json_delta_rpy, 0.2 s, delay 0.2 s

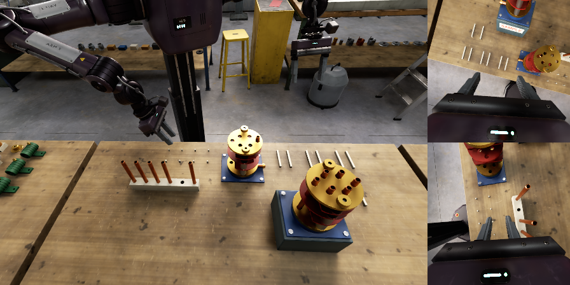R 365 -217 201, 25 36 -90, 83 -56 0, 30. L 478 268 349, 37 -13 -92, -34 -94 0, 82. Base. Camera 898 -288 736, -61 28 -75, 46 89 -4

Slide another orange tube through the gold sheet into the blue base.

{"right": {"position": {"x": 2.8, "y": -8.2, "z": 6.0}, "rotation": {"roll": -3.9, "pitch": 1.5, "yaw": 10.9}}}
